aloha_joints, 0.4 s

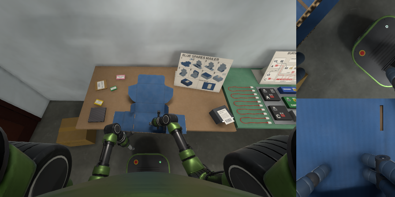R joints -17 -13 95 37 -64 94, 392 -74 841, 17 -4 -98, -3 -100 4, 43, tips 0 -31 145, 12 29 147, -12 30 146. L joints -3 -24 103 29 -102 36, 268 145 839, 16 -10 -98, -81 -59 -8, 112, tips 0 65 146, 12 -64 147, -12 -64 147. Torso joints 781. Base. Head 0 60. Camera 95 -1 1771, 50 0 -87, 0 -100 0
[-0.058, -0.421, 1.800, 0.505, -1.780, 0.624, 0.89, 0.000, 0.065, 0.146, 0.012, -0.064, 0.147, -0.012, -0.064, 0.147, -0.304, -0.227, 1.652, 0.641, -1.122, 1.638, 0.34, 0.000, -0.031, 0.145, 0.012, 0.029, 0.147, -0.012, 0.030, 0.146, 0.781, 0.000, 0.000, 0.000, -0.001, 1.049]

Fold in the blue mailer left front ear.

[-0.088, -0.339, 1.803, 0.540, -1.771, 0.643, 0.89, 0.000, 0.065, 0.145, 0.012, -0.065, 0.146, -0.012, -0.064, 0.147, -0.316, -0.221, 1.619, 0.630, -1.104, 1.638, 0.43, 0.000, -0.042, 0.148, 0.012, 0.028, 0.147, -0.012, 0.029, 0.148, 0.781, 0.000, 0.000, 0.000, -0.002, 1.049]
